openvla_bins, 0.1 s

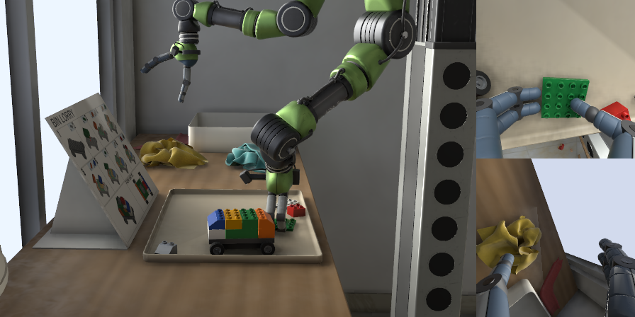R -230 -234 1969, -59 78 23, -77 -62 13, 126, tips 0 -75 146, 12 74 147, -12 74 147. L 91 148 1390, 1 95 32, 20 -31 93, 40, tips 0 29 129, 12 -28 131, -12 -28 131. Base. Camera 453, 1 -98 -22

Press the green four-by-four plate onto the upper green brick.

128 128 128 128 128 128 255 128 128 128 128 128 128 128 128 128 128 128 128 128 128 128 64 128 126 128 128 130 128 128 130 128 128 128 128
